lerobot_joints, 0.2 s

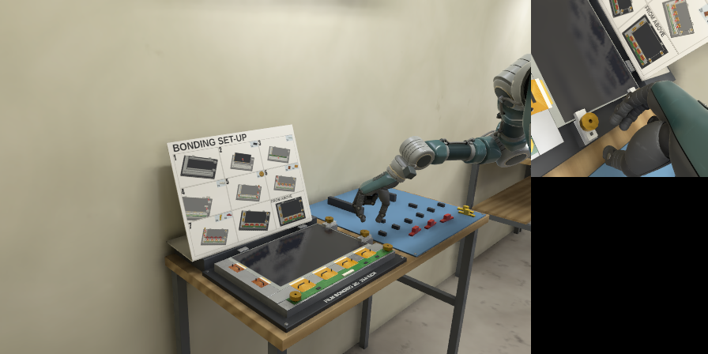R joints -39 43 16 133 19 -65 41, 332 -336 85, 0 -2 -100, 95 -31 0, 27, tips 15 26 124, 24 67 125, 6 68 125, -10 40 66, -22 39 60. Torso joints 785. Base. Camera 693 796 565, -5 -95 -30, -100 5 1
{"j1.pos": -38.9, "j2.pos": 42.6, "j3.pos": 16.2, "j4.pos": 133.4, "j5.pos": 18.6, "j6.pos": -64.7, "j7.pos": 41.2, "grip.pos": 28, "thumb_x.pos": 15.3, "thumb_y.pos": 26.1, "thumb_z.pos": 124.2, "index_x.pos": 23.8, "index_y.pos": 67.3, "index_z.pos": 125.4, "middle_x.pos": 6.5, "middle_y.pos": 68.2, "middle_z.pos": 125.0, "ring_x.pos": -10.4, "ring_y.pos": 40.5, "ring_z.pos": 66.3, "little_x.pos": -21.7, "little_y.pos": 39.0, "little_z.pos": 59.5, "t1.pos": 784.7, "forward.pos": 0.0, "left.pos": 0.0, "turn_left.pos": 0.0}

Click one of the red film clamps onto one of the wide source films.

{"j1.pos": -50.3, "j2.pos": 35.3, "j3.pos": 24.8, "j4.pos": 136.9, "j5.pos": 16.0, "j6.pos": -62.2, "j7.pos": 43.0, "grip.pos": 28, "thumb_x.pos": 15.4, "thumb_y.pos": 25.9, "thumb_z.pos": 124.2, "index_x.pos": 24.0, "index_y.pos": 67.1, "index_z.pos": 125.6, "middle_x.pos": 6.4, "middle_y.pos": 68.5, "middle_z.pos": 125.5, "ring_x.pos": -10.5, "ring_y.pos": 40.5, "ring_z.pos": 66.3, "little_x.pos": -21.6, "little_y.pos": 38.9, "little_z.pos": 59.2, "t1.pos": 784.7, "forward.pos": 0.0, "left.pos": 0.0, "turn_left.pos": 0.0}
